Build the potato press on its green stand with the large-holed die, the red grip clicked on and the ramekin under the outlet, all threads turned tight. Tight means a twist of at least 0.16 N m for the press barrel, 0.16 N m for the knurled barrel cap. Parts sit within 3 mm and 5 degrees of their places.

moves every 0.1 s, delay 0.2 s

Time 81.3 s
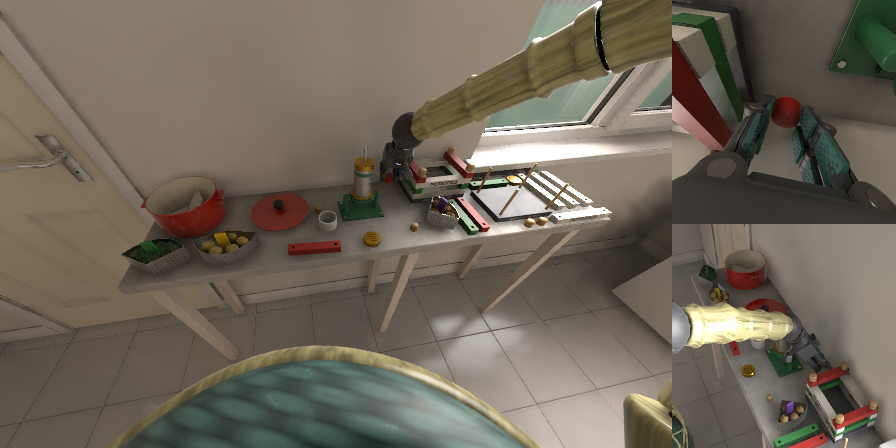C545 R547603421499587550400500498034e607487308

R487452488500496500500e511488479
R484453486500495501500
R481456483500495500500
R478459480500496500500e502487481
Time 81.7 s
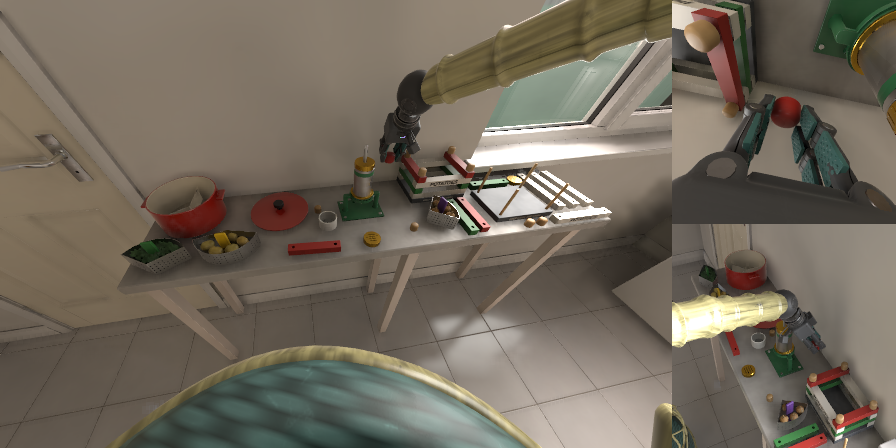C545 R542582416496587550400501491034e611481298

R475462478500496500500e501489483
R474468476499496500500
R474475476499496500500
R476484478500496500500
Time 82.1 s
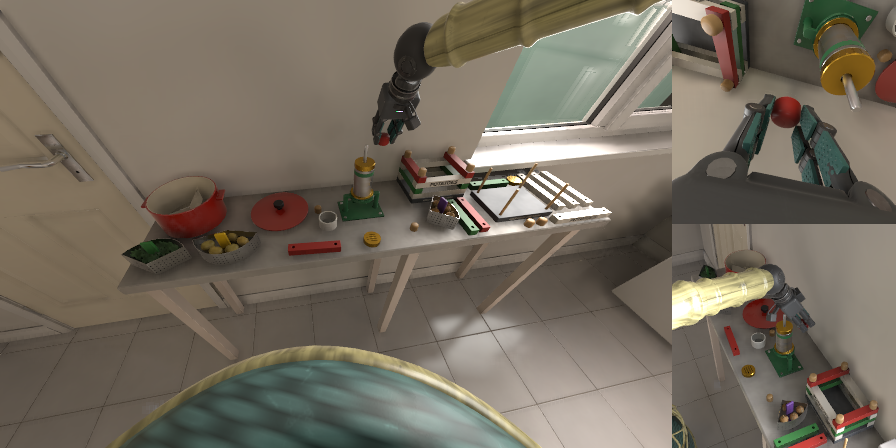C545 R533564407493587550401501485034e611475290

R479493482500497500500
R486502488
R492507493500499500500e501501502
R497506497500499501500e504504503
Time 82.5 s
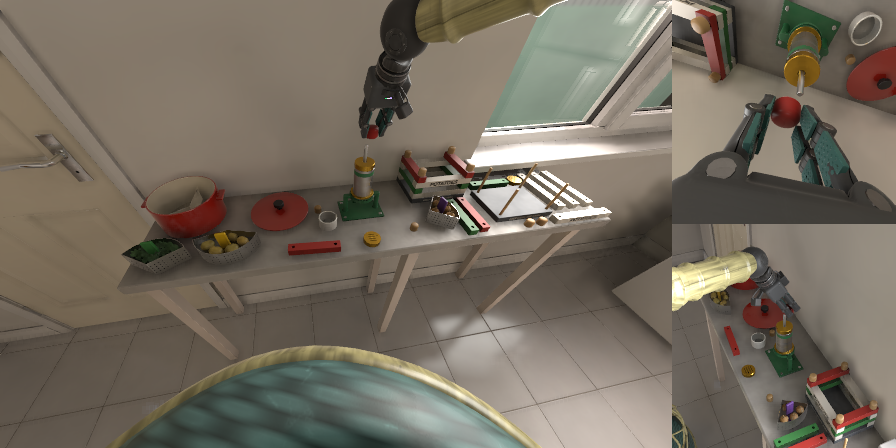C545 R523558398491587549402501480034e608471287

hold
hold
hold
hold
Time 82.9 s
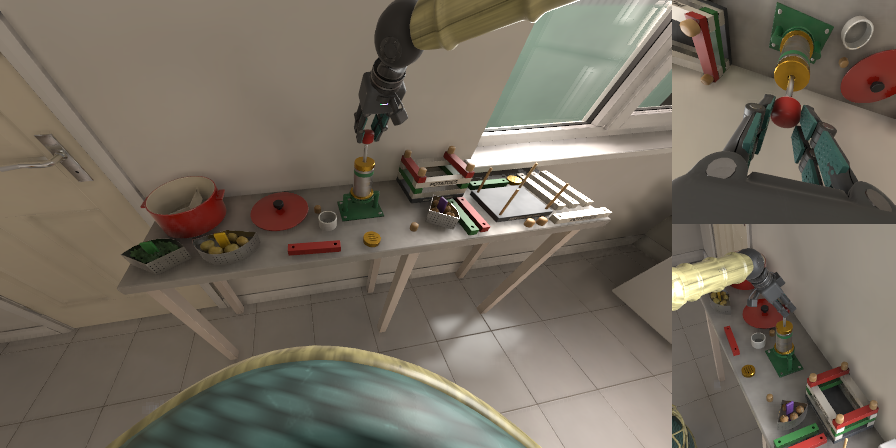C545 R522560397489587549402500479034e609472287

R500501500
R500503500
R499505500
R499505500
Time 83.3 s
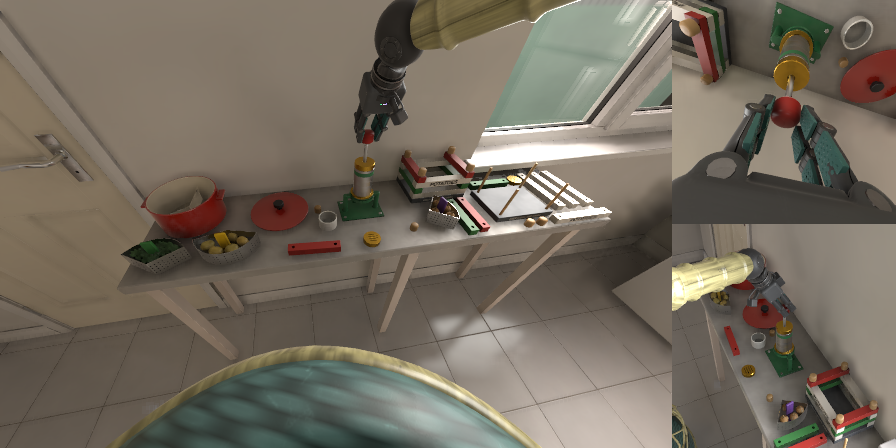C545 R522561397490587549402500479034e609472287

R500504500
R500504500
R500505500
R500505500
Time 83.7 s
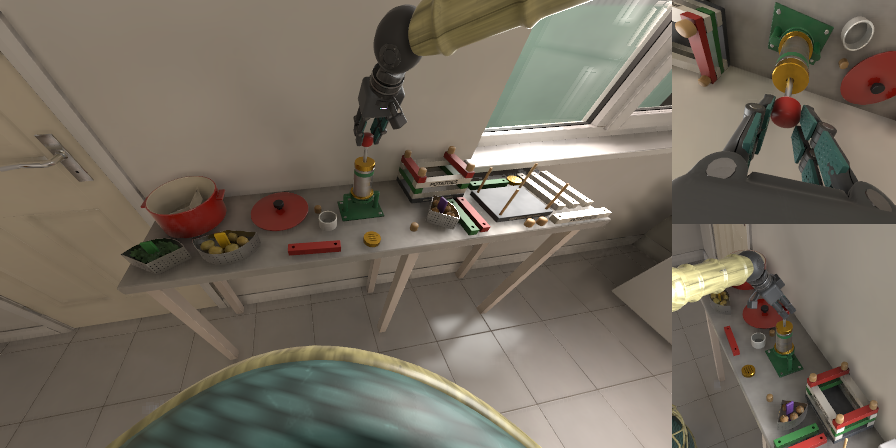C545 R522563397489587549402500479034e608472288

R500505500
R500504500
hold
hold
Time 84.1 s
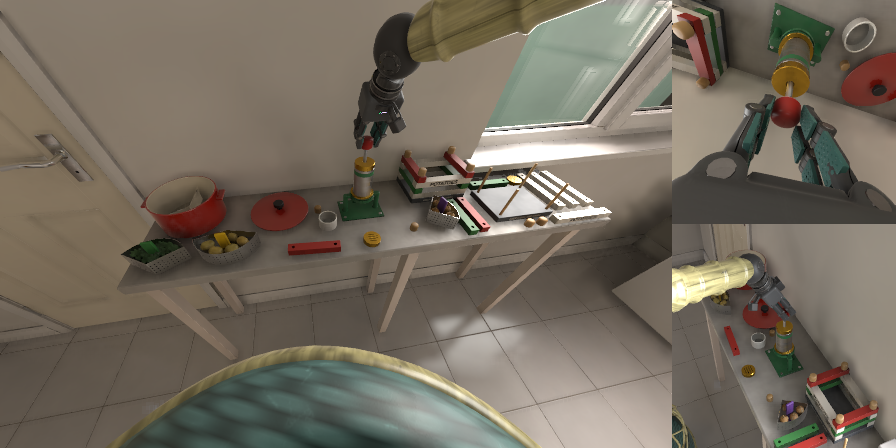C545 R522565397490587549402500479034e608472288

R499504500
R499508500
R499512500
R499515500
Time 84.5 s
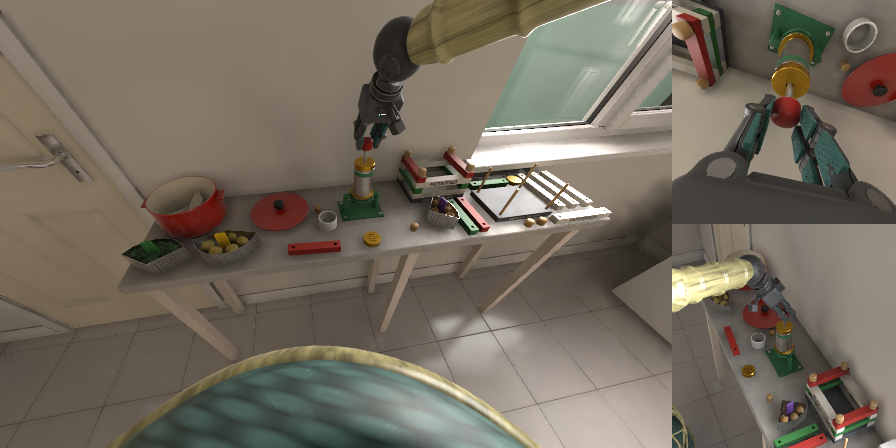C544 R522566397490586550402500479034e607472289

R499517500
R499518500
R499518500
R499517500
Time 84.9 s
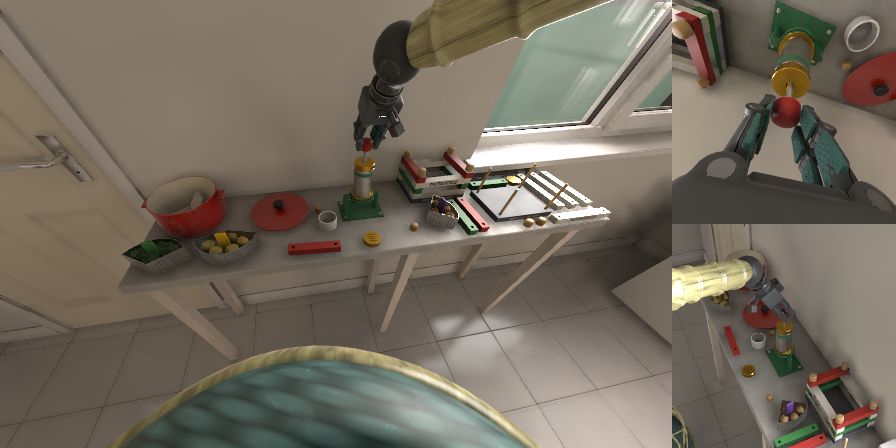C544 R522566397489585551402500479034e607472288

R499513500e502506508
R499507500e504506506
R499501500
R499496500
R499495500
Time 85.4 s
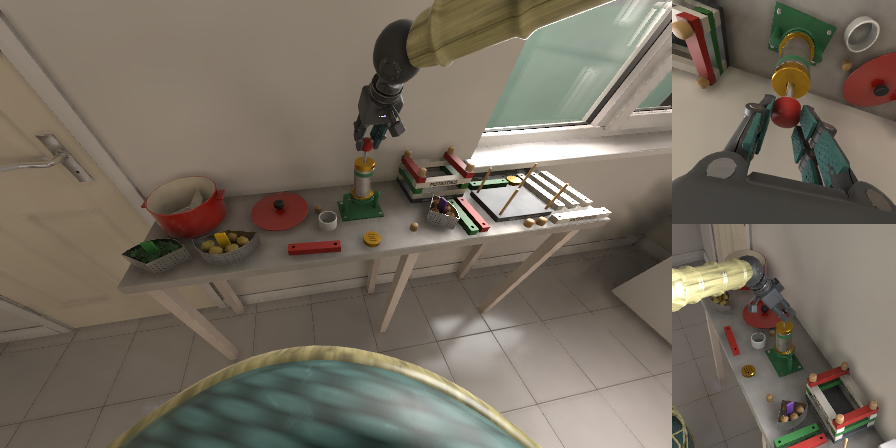C545 R522566397490586550402500479034e607472288

R499496499
hold
hold
hold
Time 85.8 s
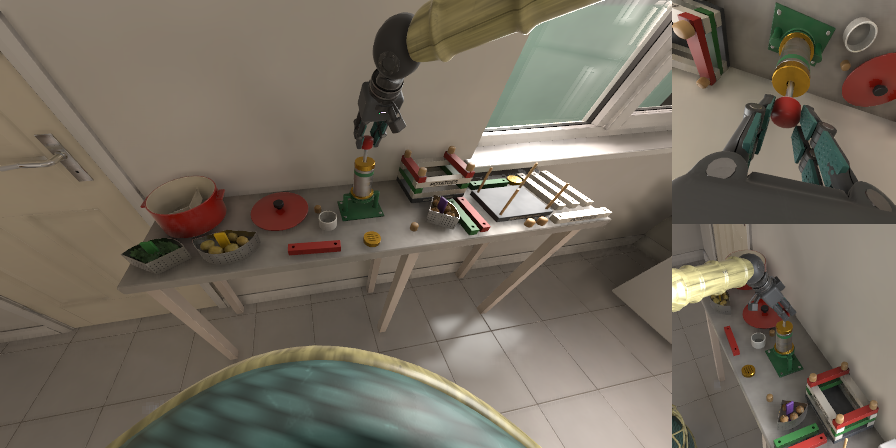C545 R522565397490586549402500479034e607472288

R499501499
R499504499499500500518
hold
hold
R500500500
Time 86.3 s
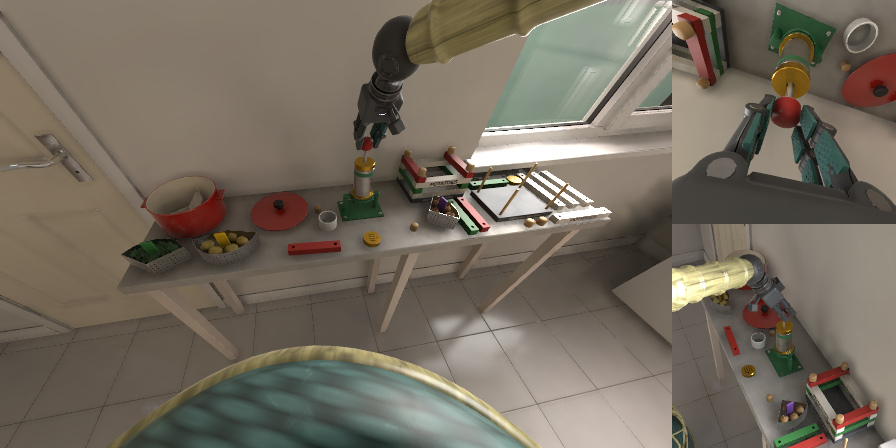C545 R522566397490587549402501479046e607472288

hold
hold
hold
R502500488
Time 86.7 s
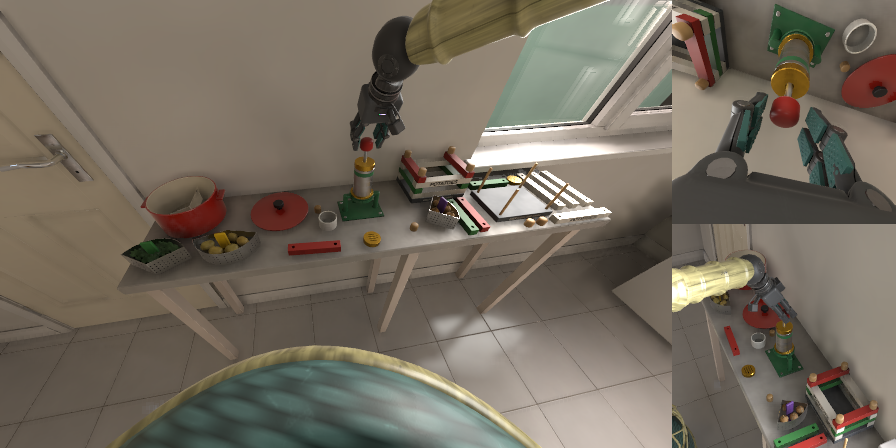C545 R522566397490587548402500479052e607472289

R503502476
R499507464500501500500e503490481
R493515460499502500527e496489483
R484525464e483488491
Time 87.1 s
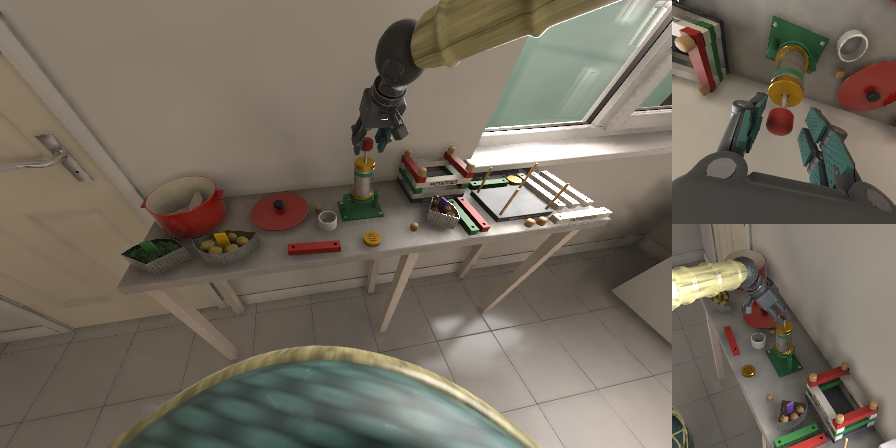C544 R522567387490587549402500480052e608470283

R476531471498501499500e470488501
R472536479498502499500e461490510
R471538485498502500500e456493515
R471539489498502500500e453496518
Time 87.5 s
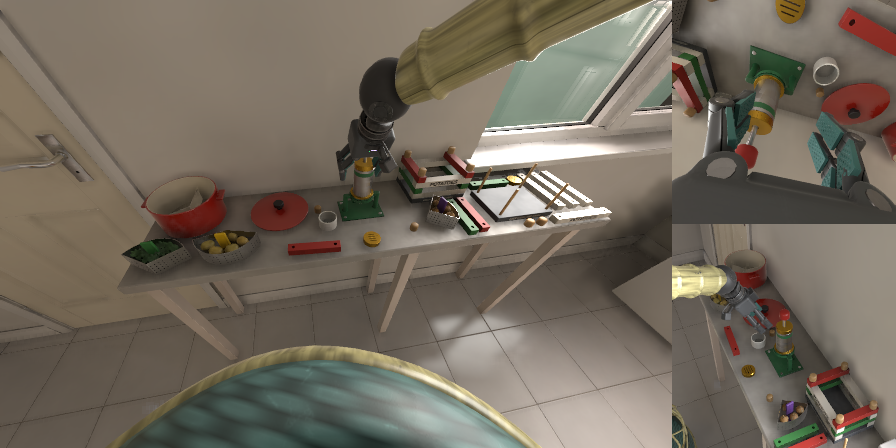C545 R514580374492588547402501483079e597464282

R472540492e451499520
R474540495499501500500e452502521
R478537498499501500500e456505519
R484531499499501500500e464506516
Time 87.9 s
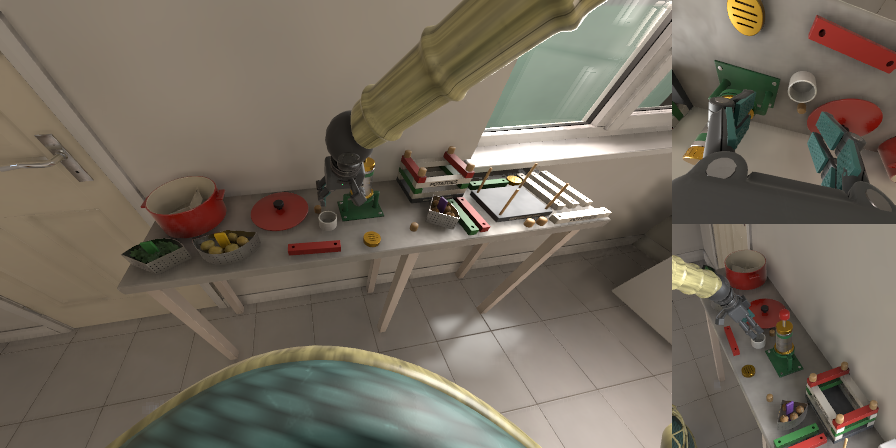C545 R502598370494589546401501485079e575463290

R490526499e471506513
R495519500500501500500e480504509
R497514499
R499507499
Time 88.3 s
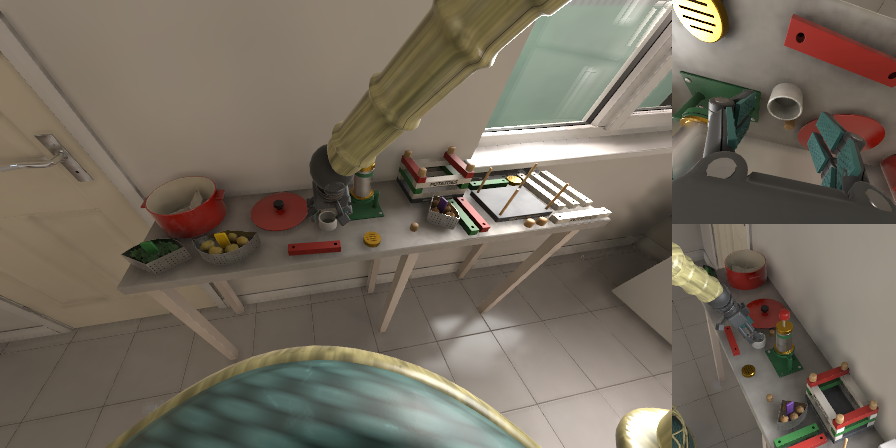C545 R497610370494589545401501487079e561466296

hold
hold
hold
hold
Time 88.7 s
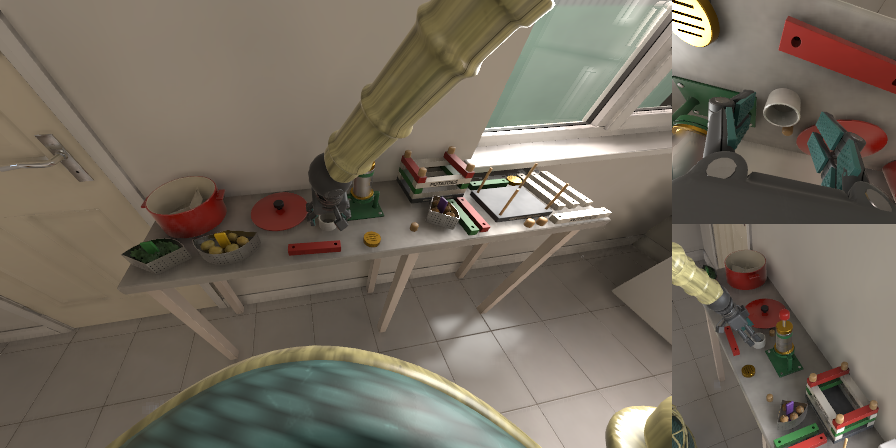C545 R497612370494589545401501487079e559466296

R500509502500500500494
R500517504
R500520505
R499517505
R500513504
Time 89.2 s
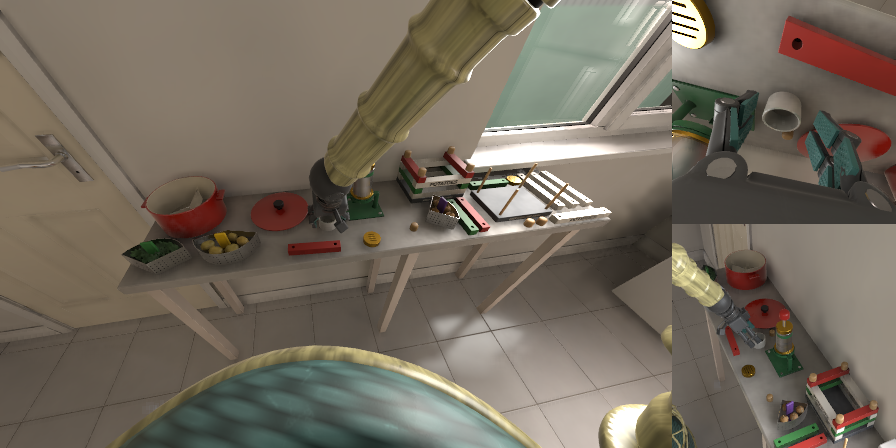C545 R497617371494589545401501487073e554468299

R500509502
R499505500
hold
R500500500
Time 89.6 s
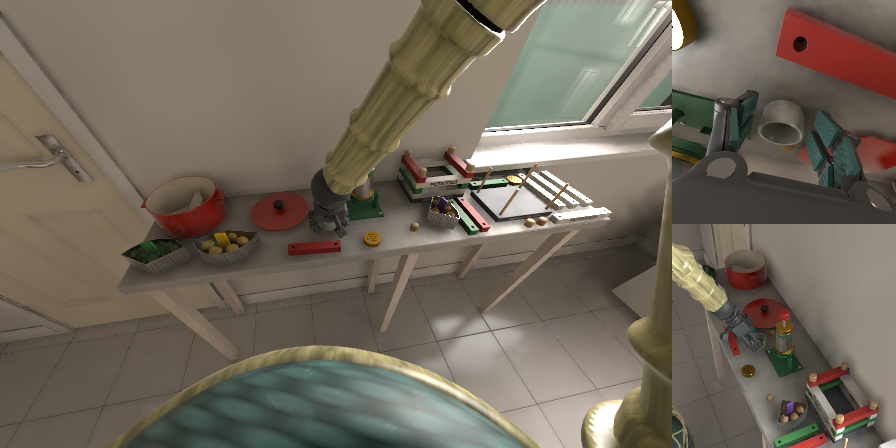C545 R497622372494589545401501487073e551470302

R501500500500500500478
hold
hold
hold
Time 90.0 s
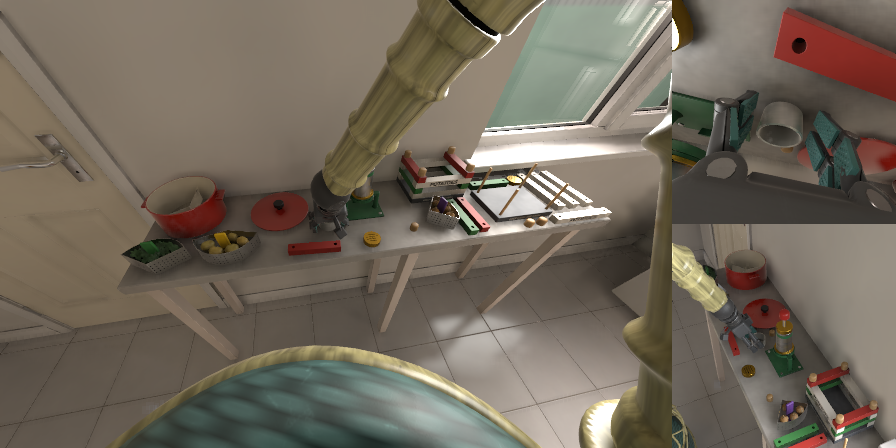C545 R497622372494589545401501487066e551470302

hold
hold
R500489500e511496495
R503477499e521491489
R511470498
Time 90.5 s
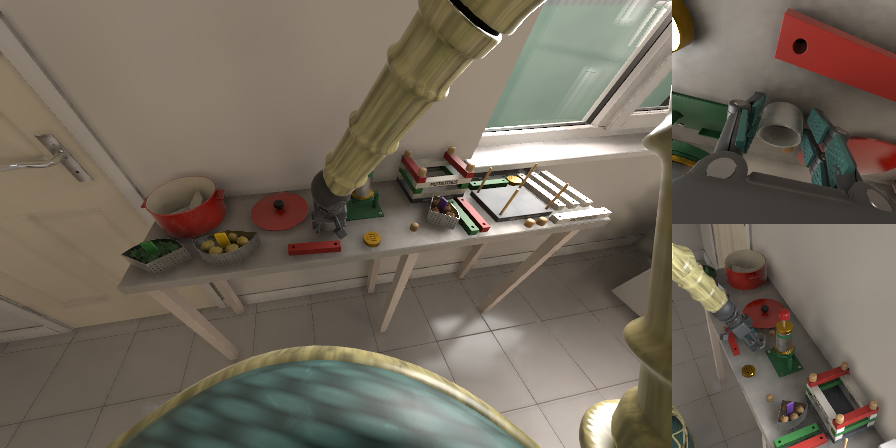C545 R497622372495589545401501487057e553470301

R520471497500499500500
R531481497
R541495497500499500500e537496489
R543507499500498500500
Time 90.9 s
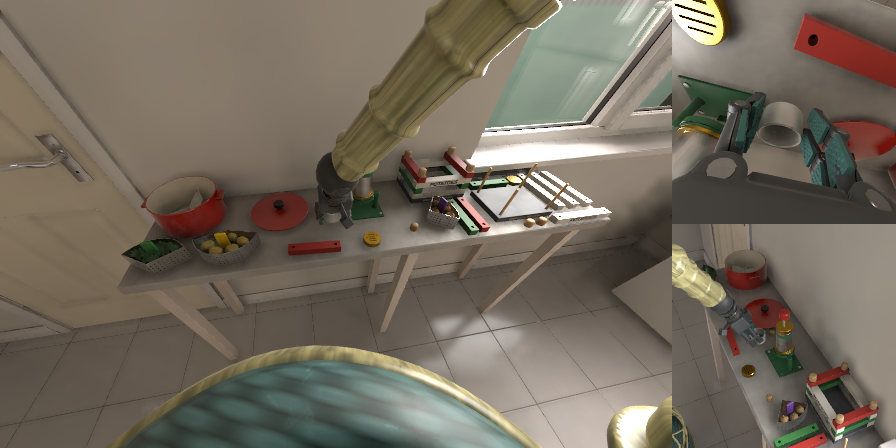C545 R503610371494589545401501486057e567465294

R541515502
R533518508
R523517514
R511514520500500500500
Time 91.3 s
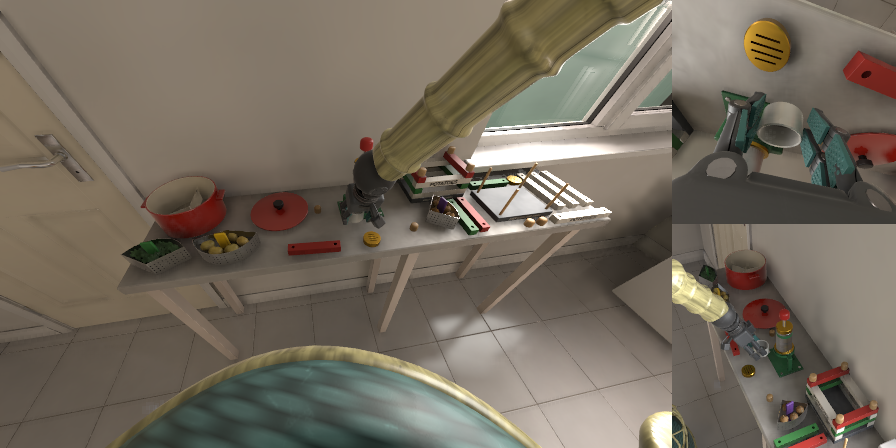C545 R521613372492589545401500484057e577466294

R501508522500499500500
R497504518
R497501513e500506508
Re501503504
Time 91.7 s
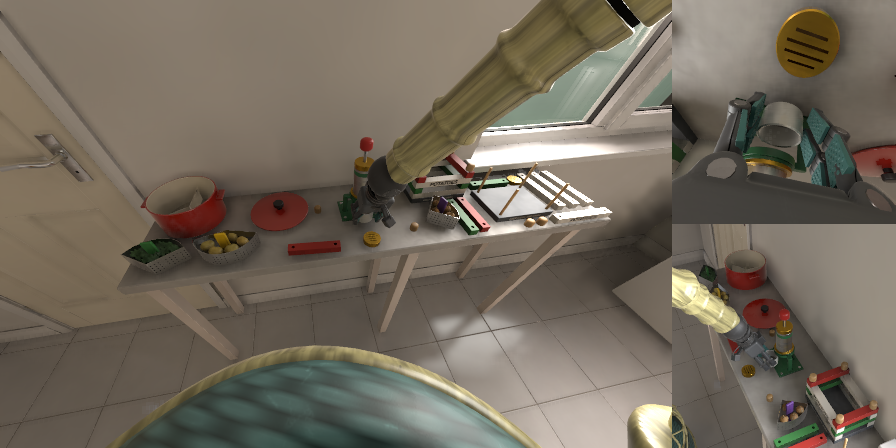C545 R525619380492589544402500483057e577471301

R500500501
hold
hold
R500501501
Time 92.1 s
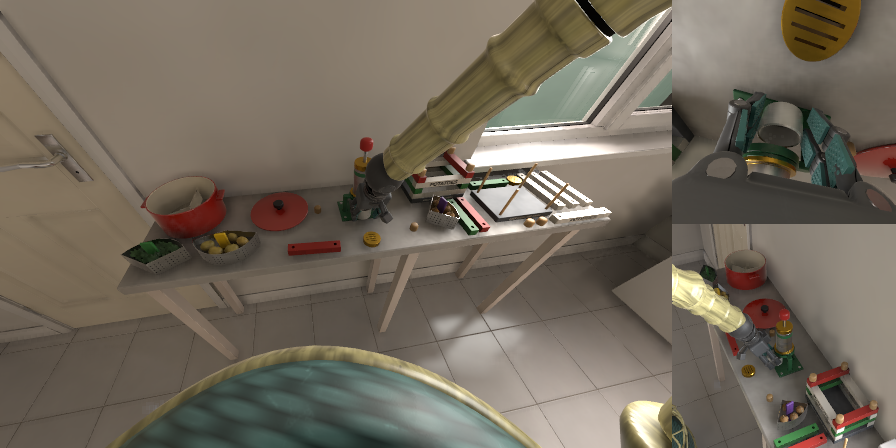C545 R524619383492589544402500483057e578472302

R501503501
R501504501
R501504501
R500503500
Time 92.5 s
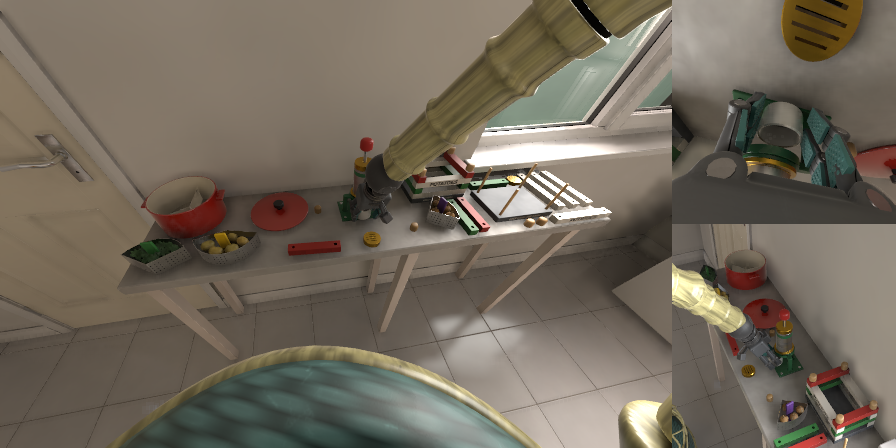C545 R525620383492589544402500483057e577472303

R500500500
hold
hold
hold
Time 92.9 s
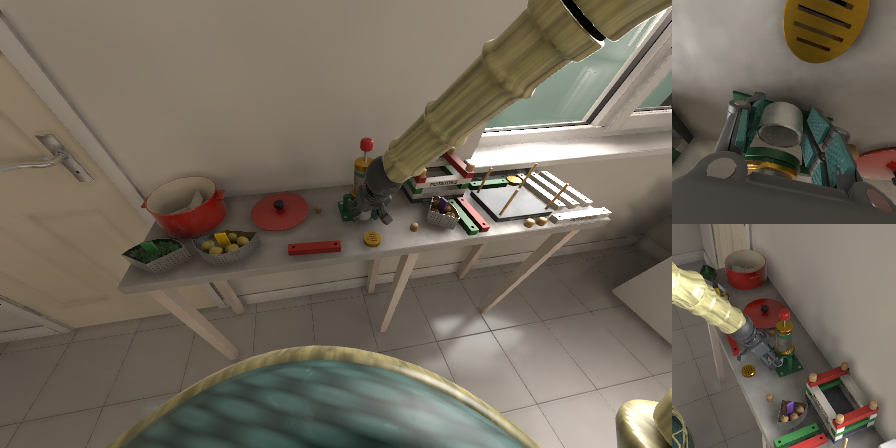C545 R525620383492589545402500483057e577472303

hold
hold
R499500500500500500510
R499500500500500500509
hold
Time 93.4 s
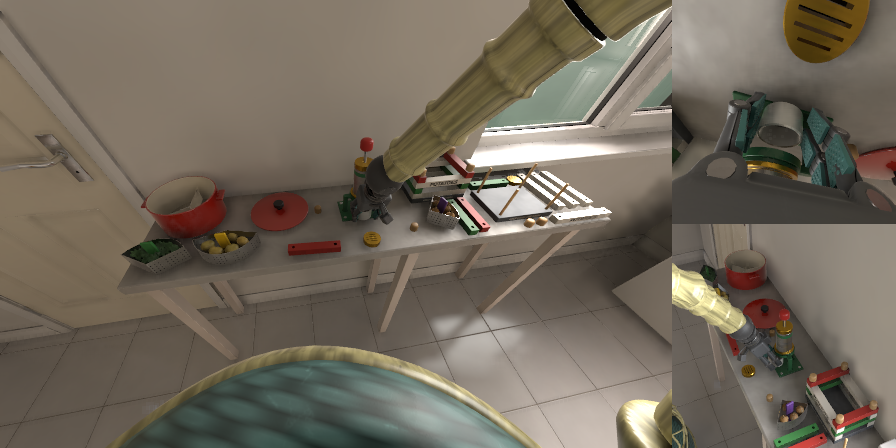C545 R525620383492589545402500483058e577472303

hold
hold
hold
R501499492
R503498485
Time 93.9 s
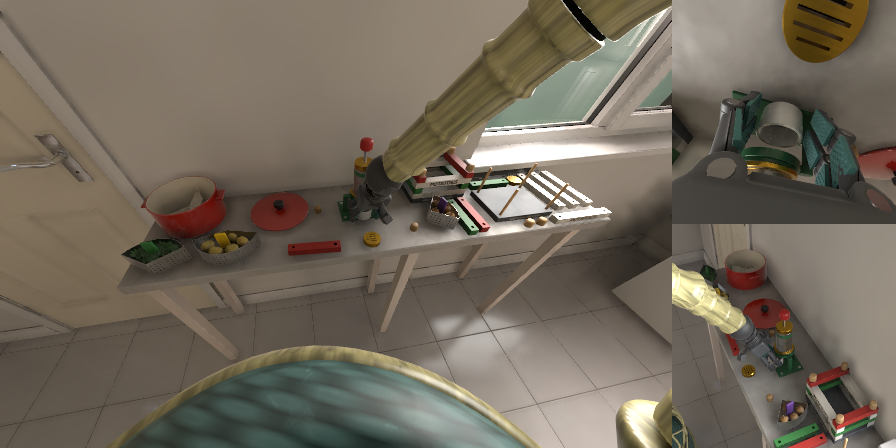C545 R525620383492589545402500483066e577473303

R503498482
R503499482
R502499485
R501499489
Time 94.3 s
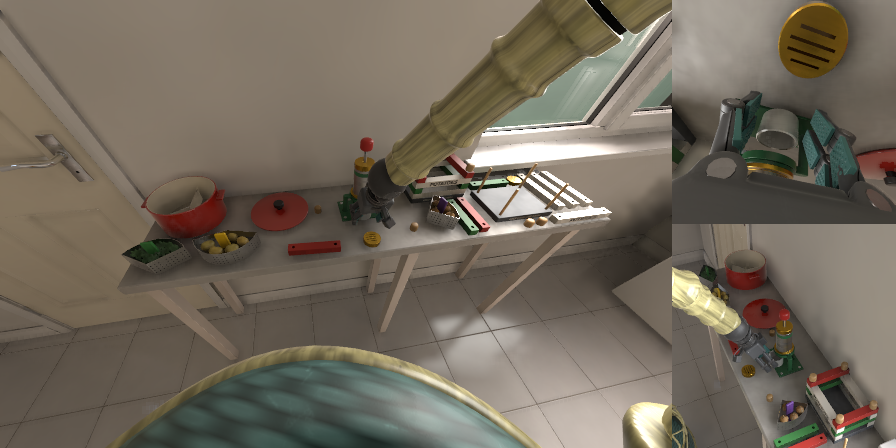C545 R526620377492589545402500483066e578470299

R501500494
hold
R500500500
R499500500500500500460
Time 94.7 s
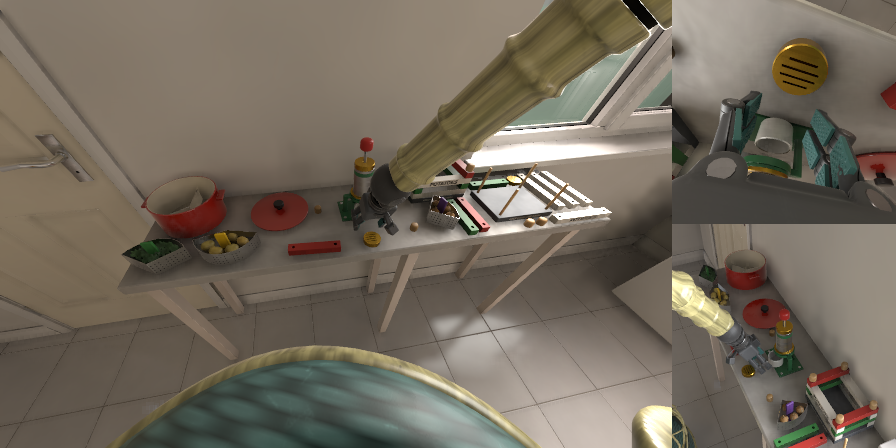C545 R527620373492589545402500483066e579469298

R499500500500500500460
R500500500500500500460
R500500500500500500474
hold
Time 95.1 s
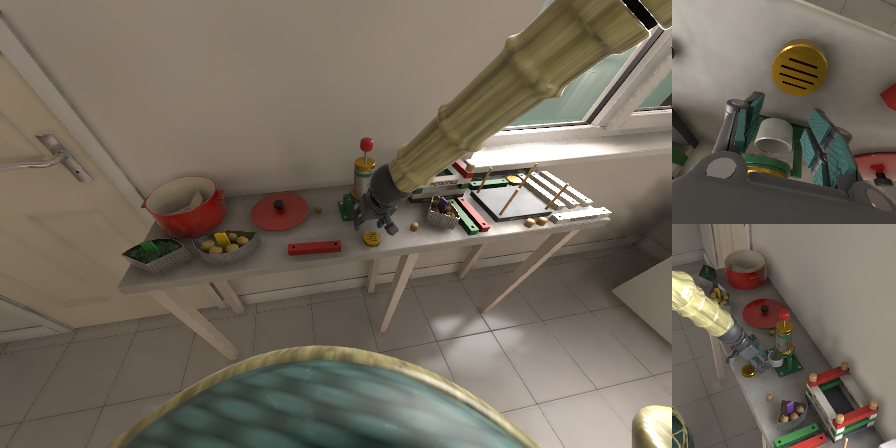C545 R527620373492589545402500483037e579469298

hold
hold
R499500504
R499501509
R498501511
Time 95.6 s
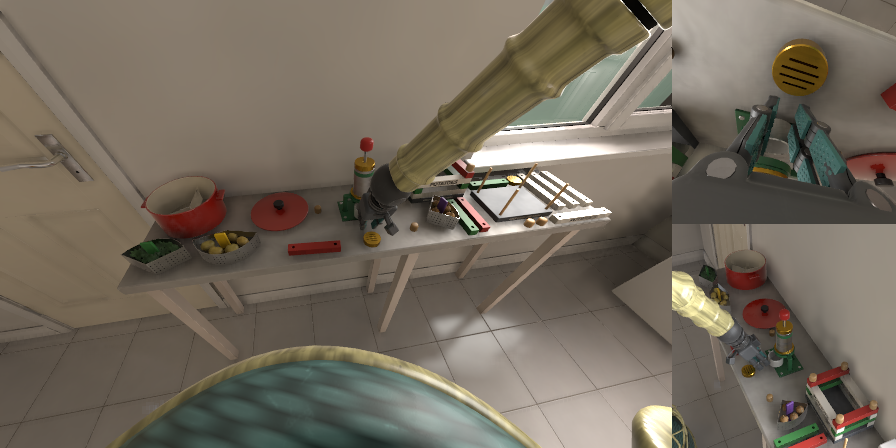C545 R527620373492589545402500483024e579469298

R498501511
R498501510
R498501510
R498501509
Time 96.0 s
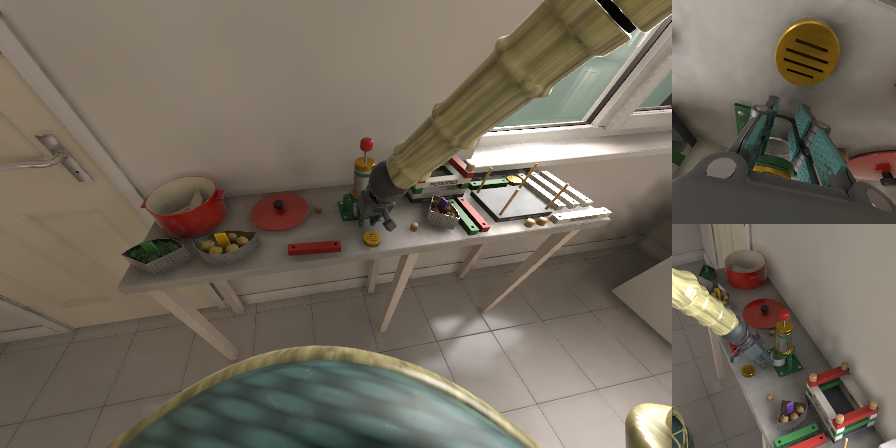C545 R526620378492589544402500483024e577471301

R499501508
R499501507
R500501505
hold
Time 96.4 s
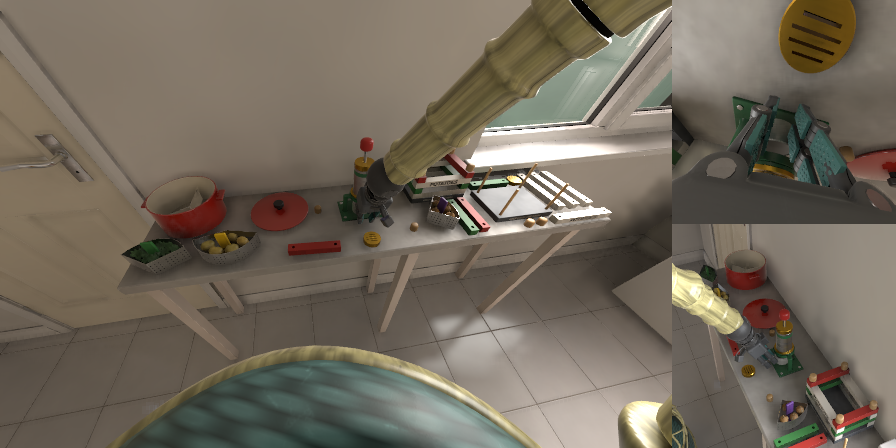C545 R525621382492589545402500483024e576472302

hold
hold
hold
R501496491
R502490482500500500540
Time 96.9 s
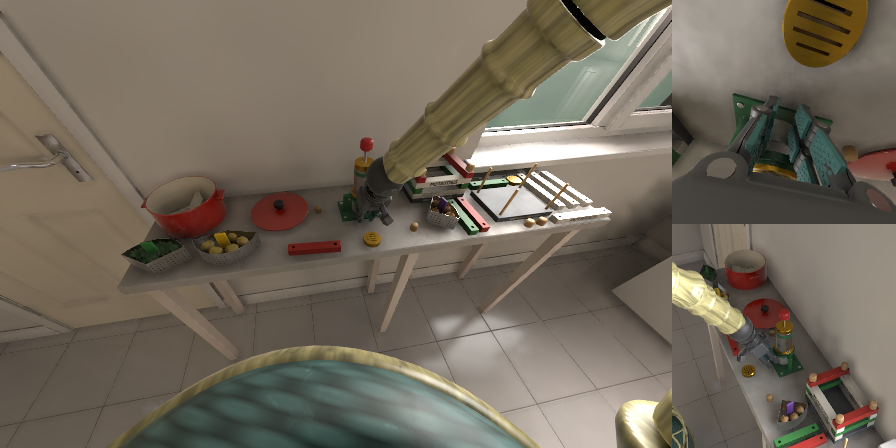C545 R525621383492589545402500483024e576472303

R503482474500500500540
R504477470500500500540
R504475472500500500540e511482468
R503476477500500499540e515486470
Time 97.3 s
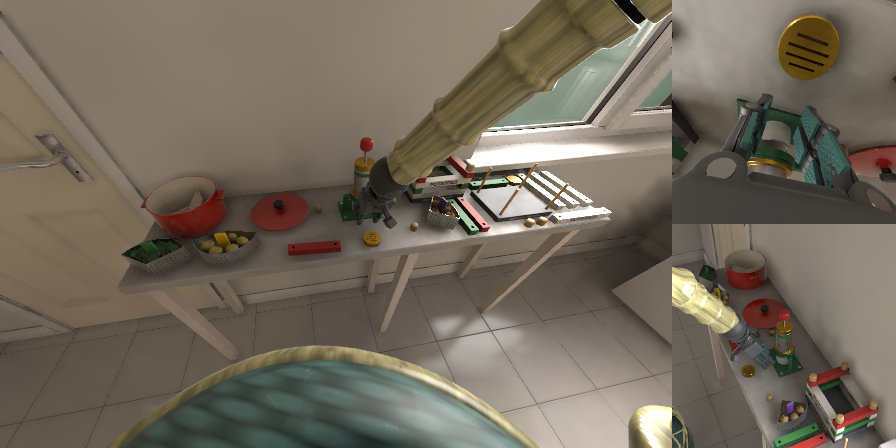C545 R527615374492589545401500483066e578465292

R503479482499500500530e515490475
R502483485499500500500e515493479
R501487489e513495486
R501492492
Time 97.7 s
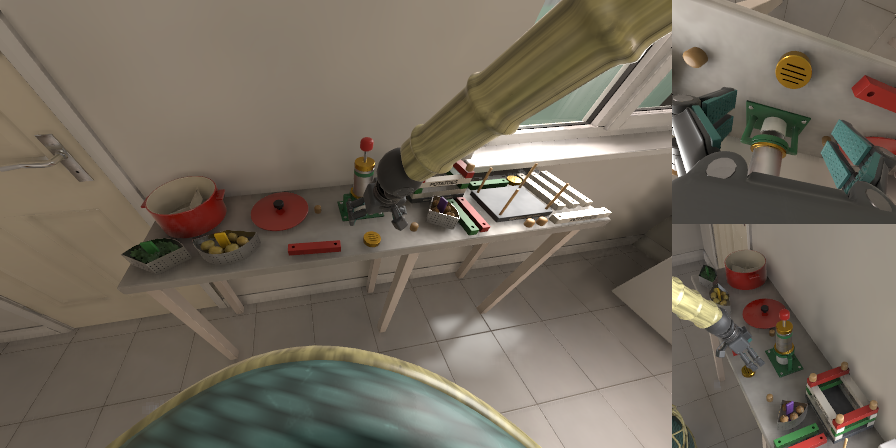C545 R528605365492589545401500483112e584460281

R501495497
R500499499
hold
hold
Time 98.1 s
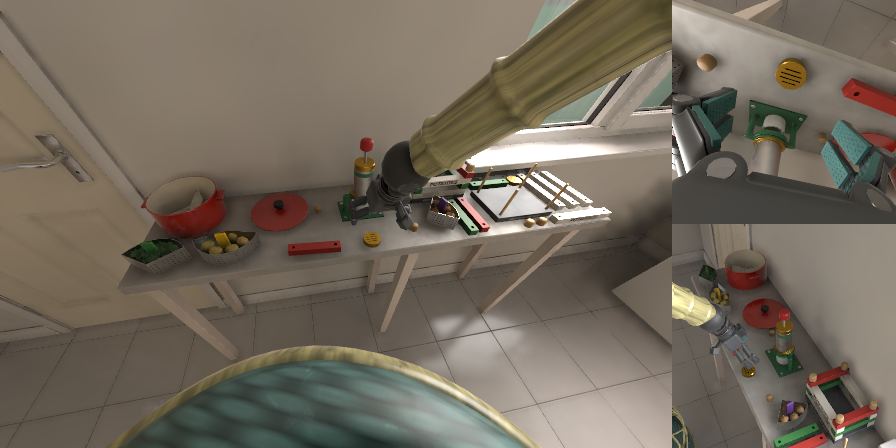C545 R529602362493589545401500483112e587459278

hold
hold
hold
hold
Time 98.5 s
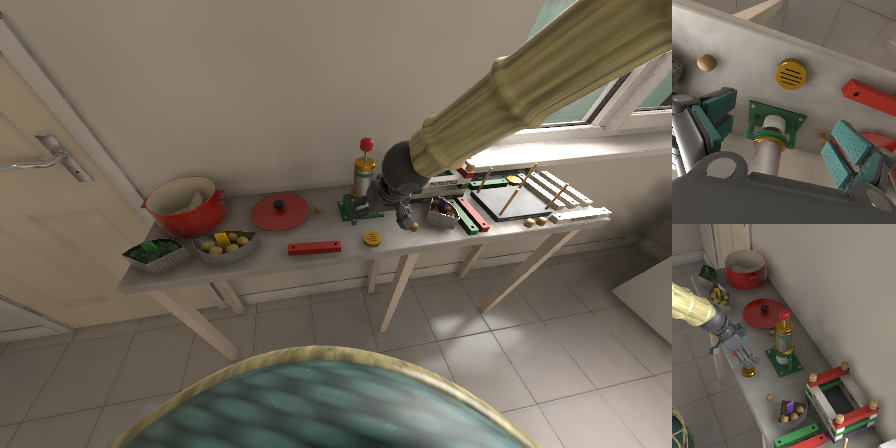C545 R529602362493589545401500483112e587460278

hold
hold
hold
hold
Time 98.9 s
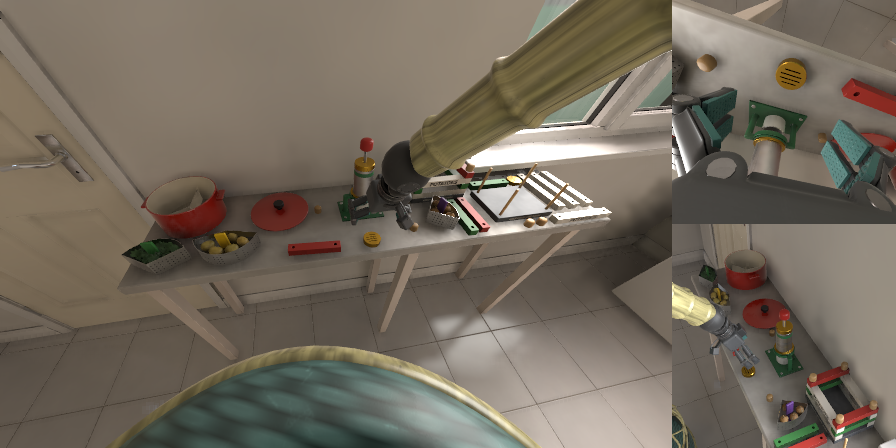C545 R529602362493589545401500483112e587460278

hold
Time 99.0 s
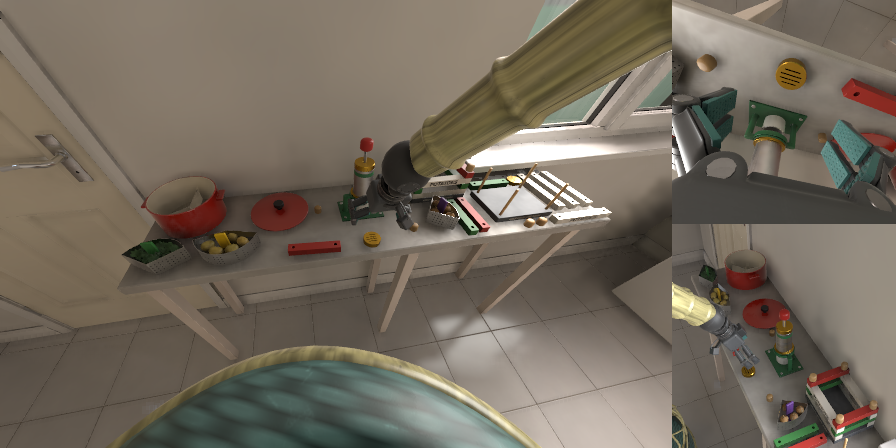C545 R529602362493589545401500483112e587460278

hold
hold
hold
hold
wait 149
done
